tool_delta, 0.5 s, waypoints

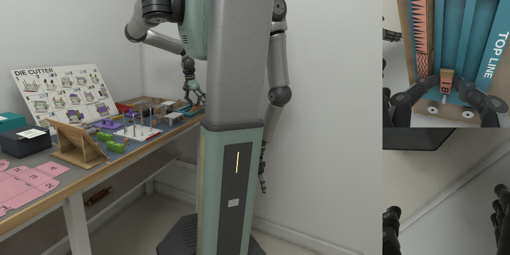R 390 774 1201, 5 100 2, -42 0 91, 126, tips 0 -75 145, 23 74 147, 0 74 147, -23 74 147. L 24 344 1374, 17 98 4, -87 13 48, 13, tips 0 16 145, 23 -86 141, 0 -14 147, -23 -87 140. Base. Camera 1207, 1 34 94, 100 -2 0

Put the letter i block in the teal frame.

R500500501t500500500i500500500m500500500r500500500 L498501502500500500501t500501500i500499500m500499500r500500500 B499500500
